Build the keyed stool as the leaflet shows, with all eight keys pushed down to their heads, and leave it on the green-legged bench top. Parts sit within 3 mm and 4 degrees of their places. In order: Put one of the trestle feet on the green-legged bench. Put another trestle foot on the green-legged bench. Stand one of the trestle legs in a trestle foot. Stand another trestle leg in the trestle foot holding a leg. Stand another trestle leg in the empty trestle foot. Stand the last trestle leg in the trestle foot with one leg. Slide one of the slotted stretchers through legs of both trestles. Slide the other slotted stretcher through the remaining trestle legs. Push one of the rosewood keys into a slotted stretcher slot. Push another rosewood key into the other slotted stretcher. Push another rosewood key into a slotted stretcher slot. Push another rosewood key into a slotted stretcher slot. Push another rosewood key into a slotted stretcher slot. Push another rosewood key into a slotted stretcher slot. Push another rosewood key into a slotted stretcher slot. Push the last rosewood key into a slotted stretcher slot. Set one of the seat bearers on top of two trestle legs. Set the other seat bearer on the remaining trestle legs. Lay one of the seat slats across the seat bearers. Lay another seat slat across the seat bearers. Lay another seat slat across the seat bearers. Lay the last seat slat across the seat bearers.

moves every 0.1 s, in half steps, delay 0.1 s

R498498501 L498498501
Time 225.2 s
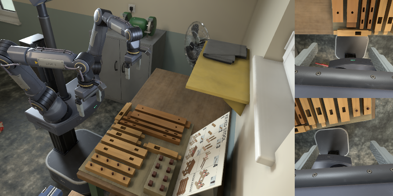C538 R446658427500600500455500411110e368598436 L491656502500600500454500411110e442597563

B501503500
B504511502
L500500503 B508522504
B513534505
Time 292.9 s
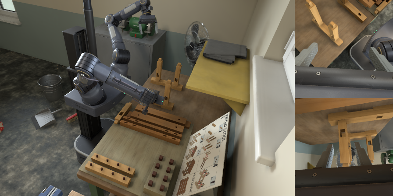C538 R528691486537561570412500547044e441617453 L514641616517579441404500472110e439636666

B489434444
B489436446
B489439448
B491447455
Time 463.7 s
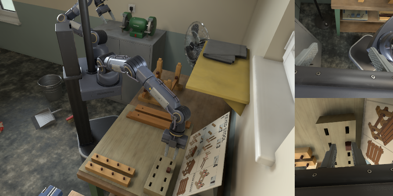C538 R541705393490597476592500462031e496626462 L435641675555579473456500410110e345640665

R503502488
hold
R501498502
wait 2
B495495501
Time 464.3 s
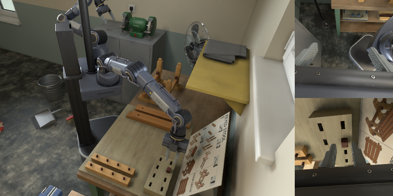C538 R541705392490597476592500462031e496628462 L435641676555579473456500410110e345640665

B489488501
B487485502
B491491501
hold
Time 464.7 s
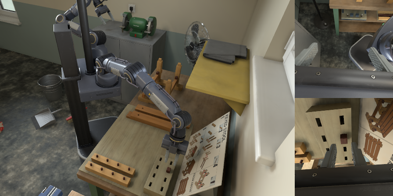C538 R540705386490597476593500462031e494628456 L432640670555579474456500410110e343640659

hold
hold
hold
hold
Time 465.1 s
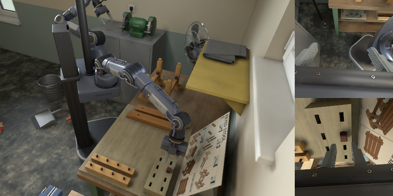C538 R540705387490597476593500462031e494628457 L432641671555579473456500410110e342640659

hold
hold
R500520503
R500544503
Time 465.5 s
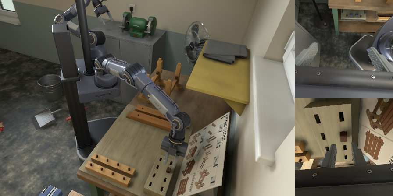C538 R540706387491597476593500462031e494629457 L432641670555579473456500410110e342640659

R500556503
R500546500
R498528501
R498510501
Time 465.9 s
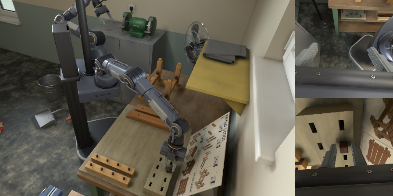C538 R540716387490597476593500462031e495634456 L432641670555579473456500410110e342640659

hold
R500498500500500500469
hold
hold
hold
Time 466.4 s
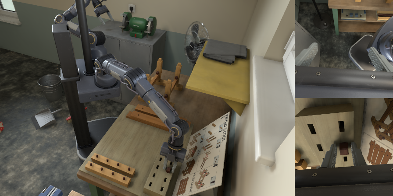C538 R540716387490597476593500462018e495634456 L432641670555579473456500410110e342640659

hold
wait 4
R500498503
hold
R500498503
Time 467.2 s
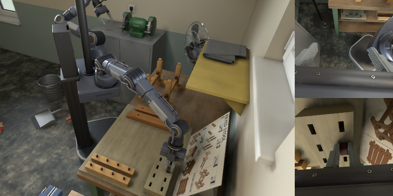C538 R540716387490597476593500462017e495634456 L432641670555579473456500410110e342640659

R500498503
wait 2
R500466503
R499432506
R500402516
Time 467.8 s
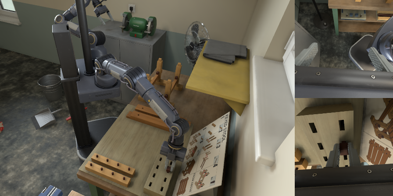C538 R540710387490597476593500462017e495630456 L432641670555579473456500410110e342640659

R497402531
R494424563
R489456598501500502500
R490478618
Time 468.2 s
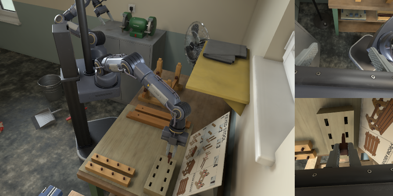C538 R539696396491597476593500462017e492617461 L432641670555579473457500410110e342640659

R489480621501500502500
R489480621
R489480621501500504500
R489480621
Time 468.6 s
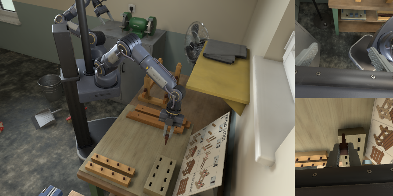C538 R537692421490596476593500462017e487598472 L432641670555579473457500410110e342640659

R491480620
R492480619
R492480619
R491480620501500502500
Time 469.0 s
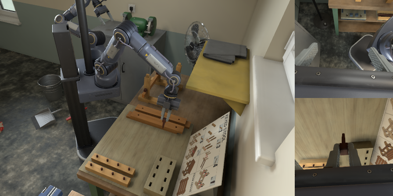C538 R535688446489596476593501463017e482588482 L432641670555579473457500410110e342640659

R490480618
R491480620
R491480620502500503500
R492480622
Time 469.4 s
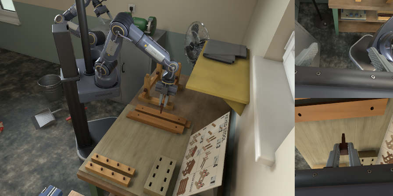C538 R533684470488596476593502463017e478582489 L432641670555579473457500410110e342640659

R492480619
R492482619e503496510
R495482619e512502508
R501484620501500502500
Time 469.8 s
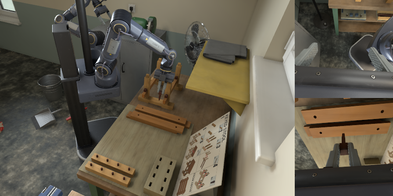C538 R532679498487596476593503463017e477580493 L432641670555579473457500410110e342640659

R507484620
R514486617
R518488616
R524490619
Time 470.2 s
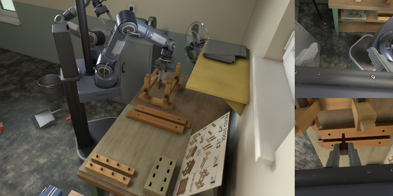C538 R534677519487596476593503463017e483581496 L432641671555579473457500410110e342640659

R525490618501502502500
R525490618
R524490617
R525490618502500499500
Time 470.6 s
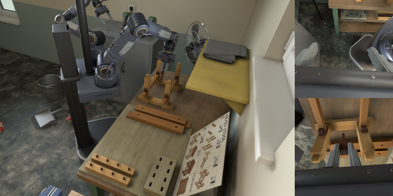C538 R539675544486596476592504462017e496586505 L432641671555579473457500410110e342640659

R524490617
R526490615
R526490615
R525490618
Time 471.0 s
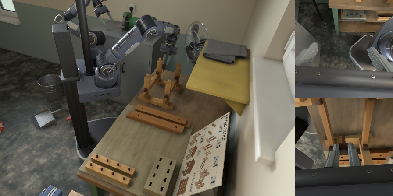C538 R545672568486596477592504462017e506592519 L432641671555579473457500410110e342640659

R521494616502502499500
R514506614500502497500e527552594
R505522612500500497500
R490548603499498496500
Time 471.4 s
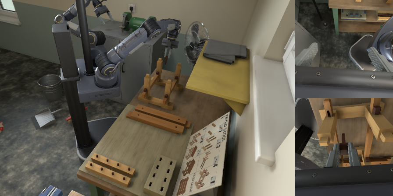C538 R549673592486596477592504461017e513601539 L432641671555579473457500410110e342640659

R479564586501498494500
R475566561501498494500
R474558541
R483534521500500497500
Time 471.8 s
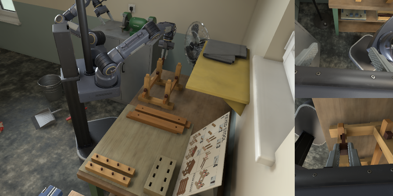C538 R545685609490596476593501462017e514611555 L432641671555579473457500410110e342640659

hold
R498498497500500500500
hold
R498500494
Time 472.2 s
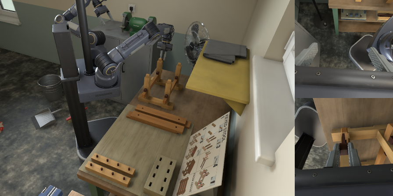C538 R543688611490597476593500462017e514613557 L432641671555579473456500410110e342640659

R493502478
R486504457
R482508448503500500500
R483514453
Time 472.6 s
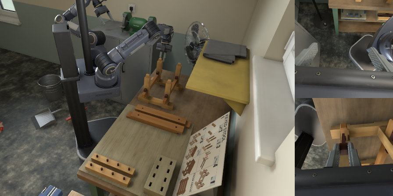C538 R542689606490597476593500462017e514610553 L432641671555579473456500410110e342640659

R489520470
R496526488
R499530496
R499530496
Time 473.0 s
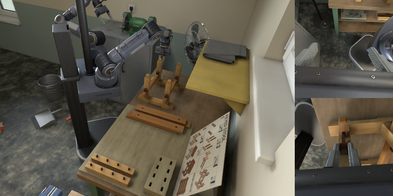C538 R540694601490597476593501462017e515608548 L432641671555579473456500410110e342640659

R498530494
R498528494
R499526496
R499524498e510516500
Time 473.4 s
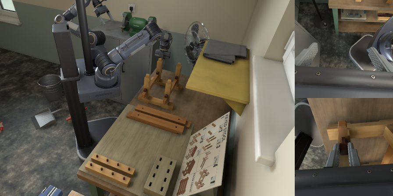C538 R540700600490597477593501462017e516610549 L432641671555579473456500410110e342640659

R499526498
R498524497
R499516496
hold
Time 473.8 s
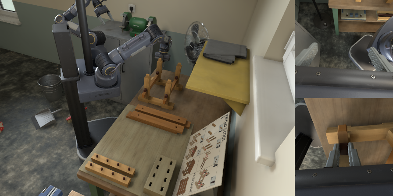C538 R540705600490597477593501462017e518613549 L432641671555579473456500410110e342640659

hold
hold
R500504497500500500511
hold
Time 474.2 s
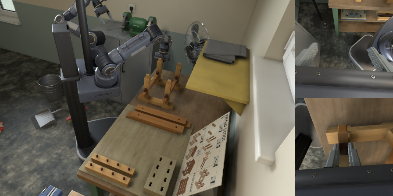C538 R540705600490597477593500462017e518613549 L432641671555579473456500410110e342640659

hold
hold
hold
R498500497
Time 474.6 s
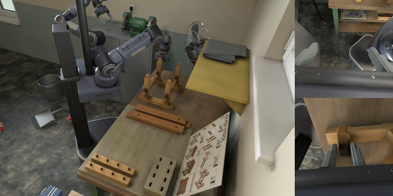C538 R540705600490597476593500462028e518614549 L432641671555579473456500410110e342640659

R500490503
R504474512
R508462519
R508462519
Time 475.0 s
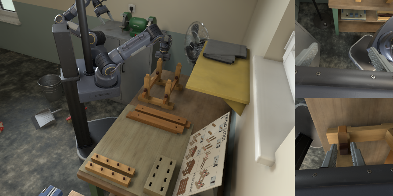C538 R540702602490597477593500462028e518613550 L432641671555579473456500410110e342640659

R504472515
hold
hold
hold
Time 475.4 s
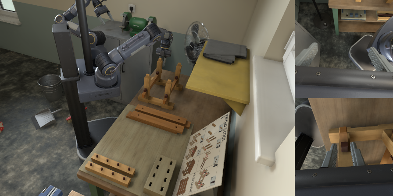C538 R541698605490597477593500462028e517613552 L432641671555579473456500410110e342640659

R500498497
hold
R515488496501504502514
R539470494505510506500
R555452476509520511500
R556444448508528514500
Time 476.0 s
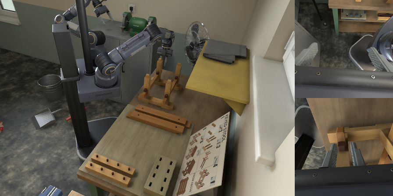C538 R545695605488597478591503459028e517614552 L432641671555579473456500410110e342640659

R535448418507530512500
R501464399505526509500
R474478390501520507500
R463486386499518506500e480452401
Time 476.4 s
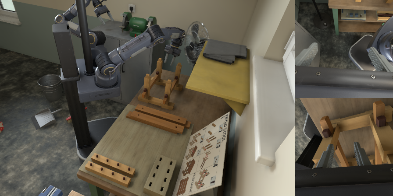C538 R552686590476596487581512443042e519609538 L433641671555579473456500410110e342640659

R459490384499518506500e473454402
R458490383498518507500e465456408
R456490384498520507500
R457492386499520506500
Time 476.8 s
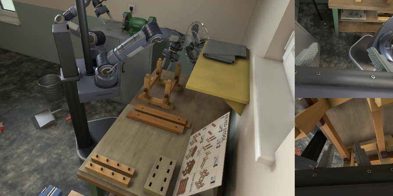C538 R543683565470595490571515432042e511597514 L432641671555579473456500410110e342640659

R459490384499518506500
R457490386498518507500
R457490388498518507500
R457490386498518507500
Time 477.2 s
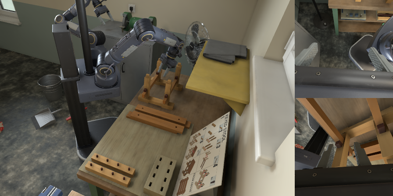C538 R536682544466594493562517424042e502591503 L432641671555579473456500410110e342640659

R459490384499518506500
R460492389499518506500
R460492386498518507500
R460490389498518507500
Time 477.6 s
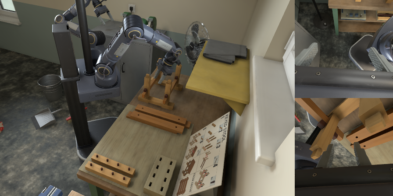C538 R527680521462592498551519416042e489585494 L432641671555579473456500410110e342640659

R460490386497518505500
R458490387498518504500
R458492387499518506500
R457492386499518506500
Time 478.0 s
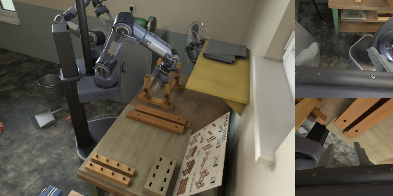C538 R519678499458591502539520410042e479582491 L432641670555579473456500410110e342640659

R460492389498518507500
R460490386498518507500
R460492386497518505500
R460494389498518504500
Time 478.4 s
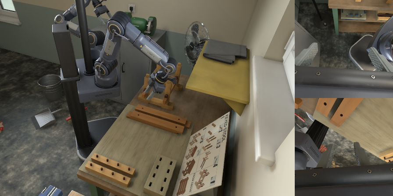C538 R509676472455589508524521405042e474581488 L432641670555579473456500410110e342640659

R457502391497520502500
R455512393494520499500
R453528394492522493500
R451542401490524488500e497518467
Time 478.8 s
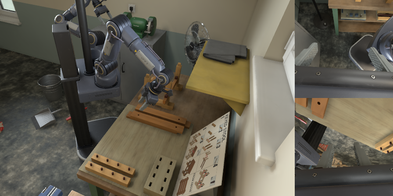C538 R502677453455589512512520403042e475583484 L432641670555579473456500410110e342640659

R450554409489524483500
R450564412488524482500
R452568418487524480500
R452570418485526478500
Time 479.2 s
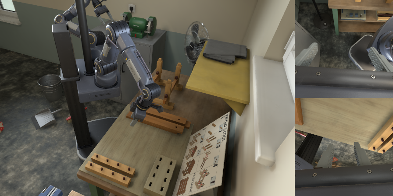C538 R491688433467593513497513401042e474587477 L432641670555579473456500410110e342640659

R448570416484526477500
R451570416485526478500
R451568416485526478500
R452566418485524478500
